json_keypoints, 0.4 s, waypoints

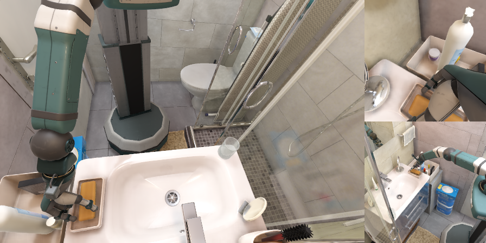R 708 -363 884, 56 36 -75, -12 -86 -50, 45, tips 16 -3 124, 17 69 126, 6 45 63. Camera 854 -205 1459, -46 37 -81, 45 88 15
{"arm": {"points": [640.9, -405.3, 974.5, 711.6, -334.6, 900.6, 703.9, -390.6, 868.4], "thumb": [15.7, -3.3, 123.7], "index": [16.9, 68.7, 125.5], "middle": [6.3, 44.7, 62.9]}}

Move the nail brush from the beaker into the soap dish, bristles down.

{"arm": {"points": [641.1, -405.1, 974.8, 711.7, -336.0, 900.0, 704.3, -389.5, 869.3], "thumb": [15.2, -0.9, 124.3], "index": [16.9, 68.9, 125.5], "middle": [6.3, 44.8, 62.8]}}
